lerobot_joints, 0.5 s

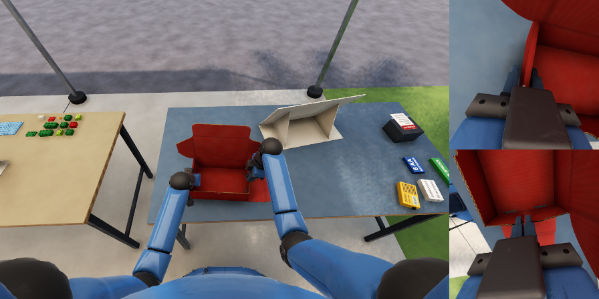R joints -7 14 90 12 -101 -77, 517 -113 856, 1 21 -98, 100 -5 0, 7. L joints -11 -2 97 -5 -63 10, 535 142 819, 53 -3 -85, -5 -100 0, 26. Torso joints 717. Base. Head 0 54. Camera 101 0 1634, 59 0 -81, 0 -100 0
{"right_j1.pos": -7.3, "right_j2.pos": 13.5, "right_j3.pos": 89.6, "right_j4.pos": 12.1, "right_j5.pos": -100.7, "right_j6.pos": -77.3, "right_grip.pos": 8, "left_j1.pos": -11.2, "left_j2.pos": -1.9, "left_j3.pos": 96.8, "left_j4.pos": -4.9, "left_j5.pos": -63.2, "left_j6.pos": 9.5, "left_grip.pos": 28, "t1.pos": 717.3, "forward.pos": 0.0, "left.pos": 0.0, "turn_left.pos": 0.0, "pan.pos": -0.1, "tilt.pos": 54.0}

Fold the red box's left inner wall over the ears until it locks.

{"right_j1.pos": -7.4, "right_j2.pos": 13.4, "right_j3.pos": 88.5, "right_j4.pos": 11.9, "right_j5.pos": -99.6, "right_j6.pos": -77.5, "right_grip.pos": 10, "left_j1.pos": -11.2, "left_j2.pos": -1.7, "left_j3.pos": 96.5, "left_j4.pos": -4.8, "left_j5.pos": -63.1, "left_j6.pos": 9.5, "left_grip.pos": 0, "t1.pos": 716.8, "forward.pos": 0.0, "left.pos": 0.0, "turn_left.pos": 0.0, "pan.pos": 0.0, "tilt.pos": 54.0}
